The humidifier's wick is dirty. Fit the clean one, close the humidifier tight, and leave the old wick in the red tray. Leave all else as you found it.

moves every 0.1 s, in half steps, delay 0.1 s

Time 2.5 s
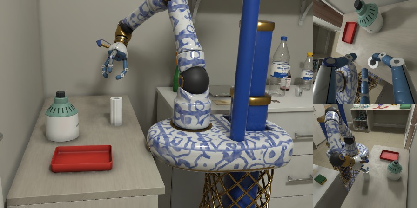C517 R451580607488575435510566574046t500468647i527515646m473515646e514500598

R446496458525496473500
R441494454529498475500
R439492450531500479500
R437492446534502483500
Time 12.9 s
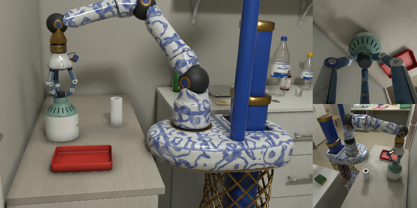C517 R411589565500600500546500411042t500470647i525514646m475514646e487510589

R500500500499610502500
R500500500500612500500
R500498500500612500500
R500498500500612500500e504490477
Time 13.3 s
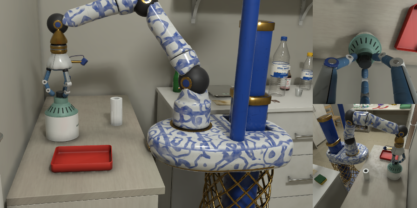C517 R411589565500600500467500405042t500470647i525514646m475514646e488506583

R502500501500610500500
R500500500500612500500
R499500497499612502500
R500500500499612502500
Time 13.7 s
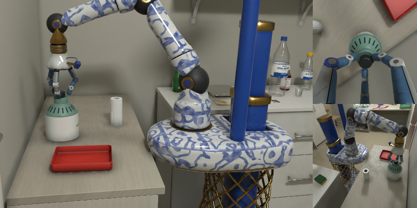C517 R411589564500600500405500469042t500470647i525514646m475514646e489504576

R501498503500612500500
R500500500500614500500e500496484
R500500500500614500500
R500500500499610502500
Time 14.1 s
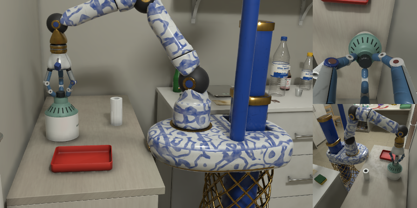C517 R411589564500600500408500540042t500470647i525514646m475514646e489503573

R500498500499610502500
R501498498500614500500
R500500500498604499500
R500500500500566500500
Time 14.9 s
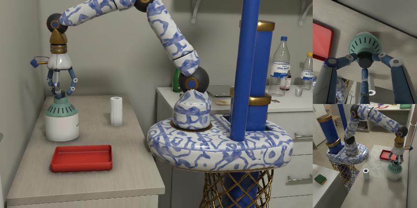C517 R412589564500600500496500600042t500470647i525514646m475514646e489502567

R500498500500498500500t500506499i496498500m504498500
R500498500500496500500t500506500
Rt500504500i496498500m504498500
R500500500500496500500t500504500i496498500m504498500
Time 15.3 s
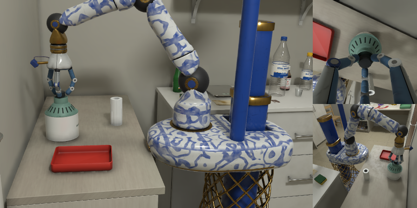C517 R411589564500600500494500600033t500476647i521512646m478513646e489502567

R500500500500492500500t500505500i496498500m504498500
R500502500500488500500t500499500i501500500m504498500
R500502500500480500500t500502499i497498499m503498499
R500504500500466500500t500508497i490494496m508495496
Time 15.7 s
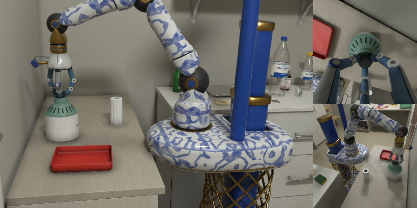C517 R411589564500600500485500599029t500478647i520512647m481511647e489502567

R500502500500436500500t500511496i487492494m511494495
R500502500500408500500m511495495
R499502502500396500500t500510496i488491494m513494494
R500502500500392500500t500511495i487490493m514493493
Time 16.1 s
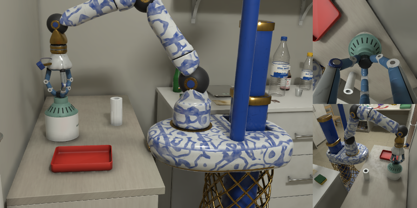C517 R411590564500600500440500580026t500480646i518512646m482510646e489502569

R500502500502390501500t500513494i485489492m516493492
R500502500502390501500
R500502500500394500500
R500502500501392498500t500512495
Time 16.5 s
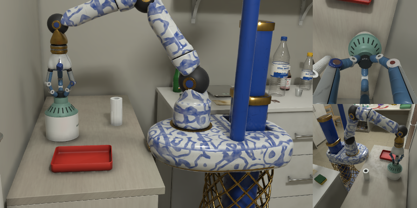C517 R411590565499600500401499514026t500480646i518512646m482510646e490502573

R500502500501392498500
R500504500500392500500
R500504500500392500500
R500502500501392498500
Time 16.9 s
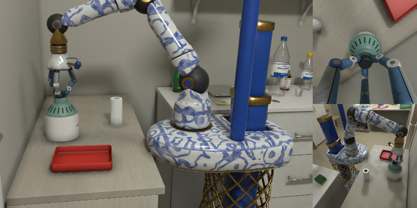C517 R411590565499600500420499440026t500480646i518512646m482510646e489504577

R501504498501392498500
R501504498500392500500
R502502501500392500500
R502504501500392500500i486488492
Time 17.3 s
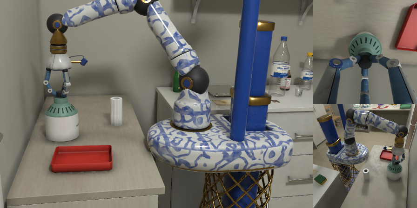C517 R411590565500600500486500401026t500480646i518512646m482510646e489505581

R503504499501390498500
R503502499501390498500
R502502501500392500500
R502504501500394500500
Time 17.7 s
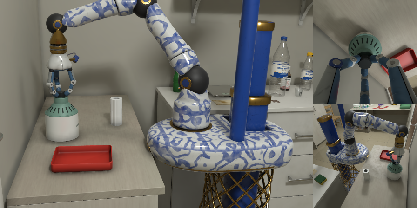C517 R411589564500600500561500421026t500480646i518511646m482510646e488508586

R502504501500394500500
R502502501501392498500i487488492m517494492
R502504501501390498500
R502504501500400500500
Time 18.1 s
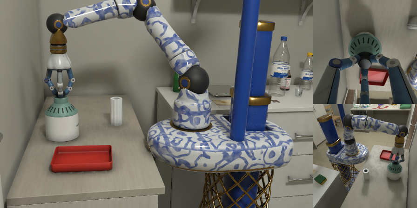C517 R411589564500600500599500486026t500479646i518510646m482510646e487511591

R502504501500436500500
R501504503500476500500
hold
R501504503500500500500
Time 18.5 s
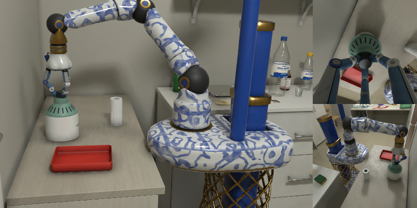C517 R411589564500600500597501525025t500480646i519510646m483510646e486513595

hold
Rt500510496i489492495m512495495
R499502502t500503499i496497499m504498499
R500502500t500499500i501500500m499500500
R500502500501504498500t500499500i501500500m499501500
R500502500501506498500t500498500i501500500m499501500
R499502502500512500500t500498500i502501500m498501500
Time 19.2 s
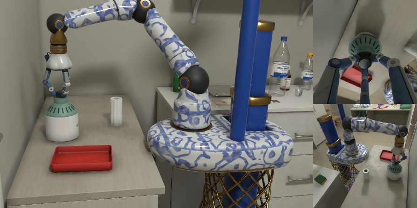C517 R411589564500600500597500525029t500478647i520511646m481511646e486513595

R499500502500522500500t500494500i505503500m495503500
R500500500500556500500m494503500
R501500498500590500500i503502500
R503498499499608502500m498501500
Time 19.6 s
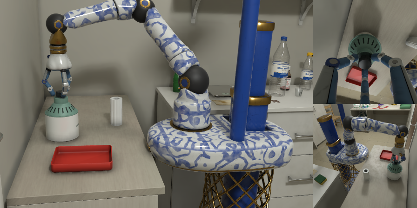C517 R411590564500600500600500495040t500472647i525514646m476514646e487511591

R502498501499612502500e507482476
R500498500500610500500
R499498502500610500500
R500498500500614500500
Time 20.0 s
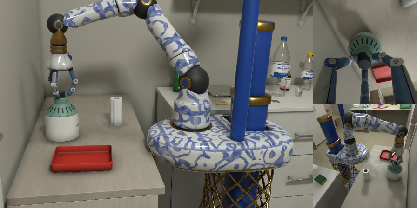C517 R411590564500600500566500425042t500471647i525514646m475514646e488507586

R500498500500612500500
R500500500500610500500
R500498500500612500500
R500498500499610502500
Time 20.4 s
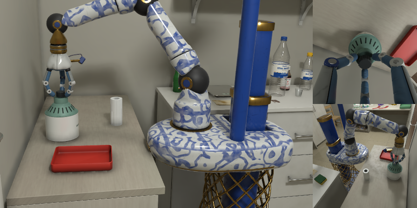C517 R411590564500600500490500401042t500471647i525514646m475515646e489505579

R500498500499612502500
R500500500498610499500e500496484
R500498500498610499500
R500500500500610500500
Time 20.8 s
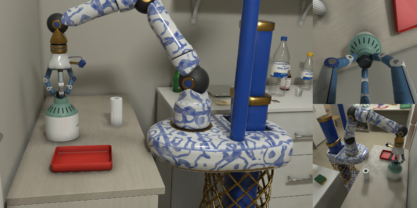C517 R411589564500600500427500432042t500471647i525514646m475515646e489503576

R500500500500610500500
R500500500500612500500
R499498502500610500500
R500498500500612500500
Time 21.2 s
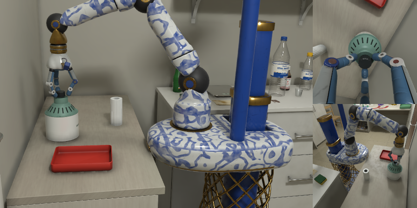C517 R411589564500600500400500505042t500471647i525514646m475515646e489502571

R500500500499612502500
R500500500499612502500
R502498501500612500500e501498487
R500498500500612500500
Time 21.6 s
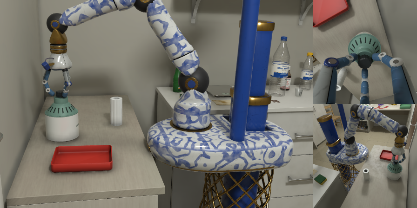C517 R411589564500600500435500576042t500471647i525514646m475515646e489502567

R500500500500604500500
R501500498500566500500
hold
R502500501500504500500
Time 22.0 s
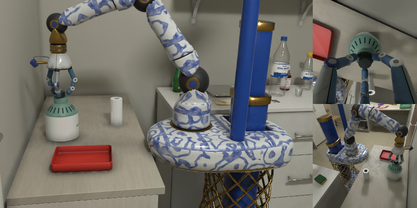C517 R411589564500600500498500600042t500471647i525514646m475515646e489501564

R500500500
hold
Rt500503500i498499500m502499500
R499500502500498500500t500505500i496498500m504498500
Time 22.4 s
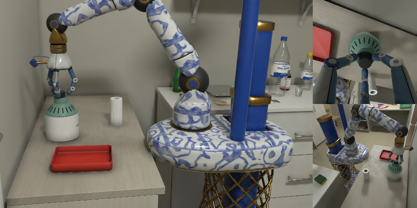C517 R411589564500600500500500600042t500471647i525514646m475514646e489501564

Rt500505500i496498500
R500500500500496500500t500505500i496498500m504498500
R500498500500494500500t500505500i496498500m504498500
R502498501500492500500t500506500i496498500m504498500
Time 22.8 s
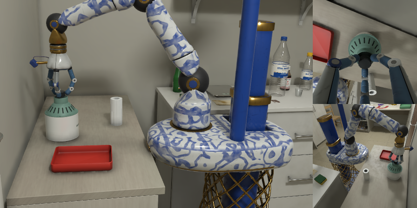C517 R411589564500600500498500600031t500477647i521512647m479512646e489502564

R502500501500488500500t500500499i495498500m499500500
R501502503500480500500t500504498i496498498m504498498
R499502502500466500500t500510496i490494495m510494496
R500502500500438500500t500515494i485491492m516492493
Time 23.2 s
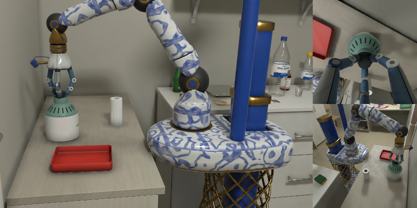C517 R411589565500600500486500599029t500478647i519511647m480511646e489501564

R502502501500410500500t500516493i485491492m516491492
R502502501500396500500i486490492
R501502503500392500500t500514494
R499502502500392500500
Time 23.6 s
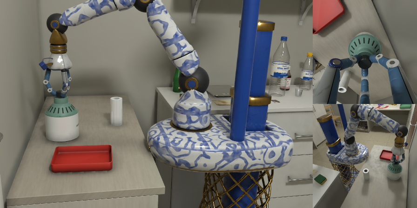C517 R411589564500600500429500571026t500479647i518511646m481511646e489502567

R499502502500392500500
R499502502502392501500
R499504502502392501500
R499504502501392498500
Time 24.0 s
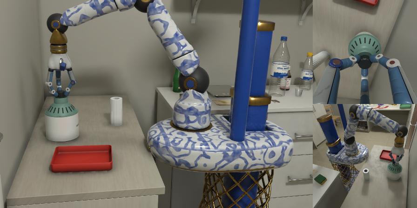C517 R411589564499600500400499500026t500479647i518511646m481510646e489502570

R499504502501392498500
R499504502500392500500
R499502502500392500500
R499504502500392500500
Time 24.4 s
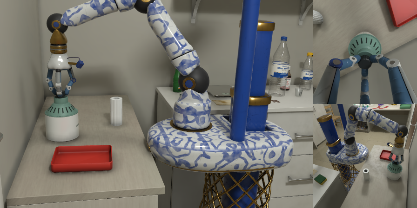C517 R411589564500600500436500423026t500480647i518511646m481511646e489503575

R499504502502392501500i486489492m515492493
R500504500502392501500
R500504500500394500500
R499502502501392498500
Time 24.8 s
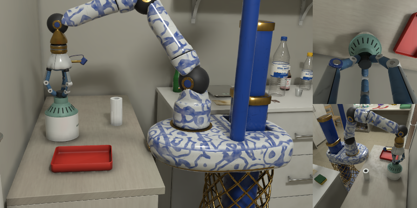C517 R411589565500600500509500400026t500480646i518511646m481511646e489504579

R500504500501392498500
R500504500500392500500
R500504500500392500500
R500502500500392500500
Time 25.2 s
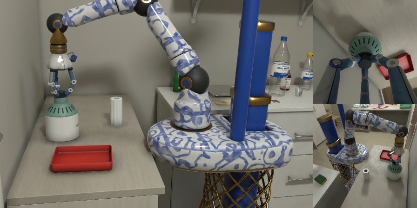C517 R411589565500600500570500428026t500480646i518511646m481511646e488506583

R500502500500392500500i487488493
R500504500500392500500
R500504500501400498500
R500504500501436498500
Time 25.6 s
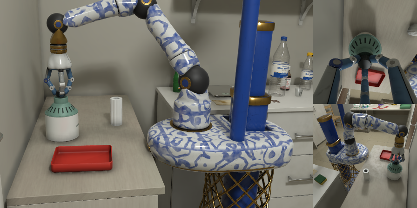C517 R411589564500600500600500498026t500479647i518510646m481511646e488509588

R500504500500474500500
hold
hold
R500502500t500511496i490491495m511493495
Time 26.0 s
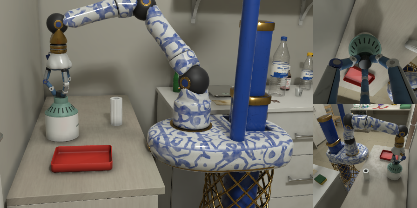C517 R411589564500600500598500518026t500479647i518510646m481511646e487510590

R500502500500504500500t500504499i497497499m504498499
Rt500499500i501500500m499500500
R500502500500506500500t500499500i501501500m499501500
R500502500500510500500t500498500i501501500m499501500
R500502500500522500500i502501500m499501500
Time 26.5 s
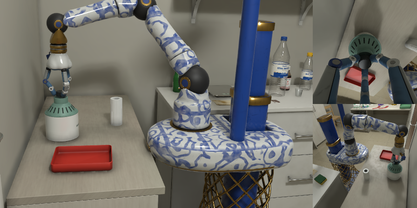C517 R411589565499600500599501516030t500478647i519511646m479512646e487510590

R500500500500556500500t500494500i505503500m495502500
R500500500500590500500m494503500
R500498500500606500500t500496499m496502500
R501498498500608500500m499500500
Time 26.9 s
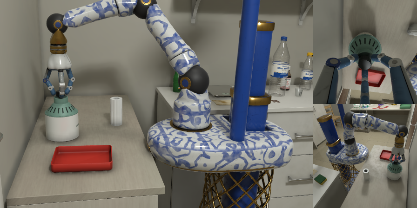C517 R411589565500600500598500478039t500472647i523514646m476514646e488508587

R500498500500612500500
R500500500499610502500
R500498500499610502500
R500498500500610500500e501494482
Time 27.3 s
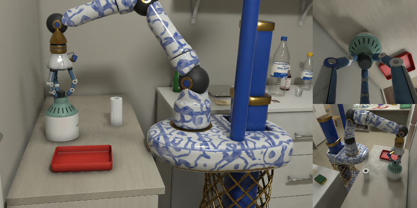C517 R411589565500600500552500415042t500471646i525514646m474514646e489505581

R500498500498608499500
R500500500498608499500
R501500498500608500500
R500498500500610500500
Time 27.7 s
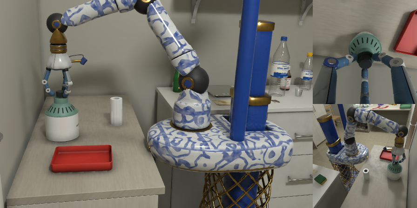C517 R411589565500600500476500403042t500471646i525514646m474514646e489504577

R500498500500610500500
R500500500500608500500
R500500500499610502500
R500498500499610502500
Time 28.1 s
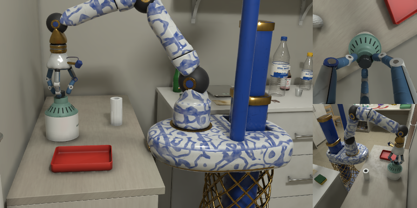C517 R411589564500600500413500450042t500471646i525514646m474514646e489502571

R500498500498610499500
R500500500498610499500
R500500500500610500500
R500500500500608500500
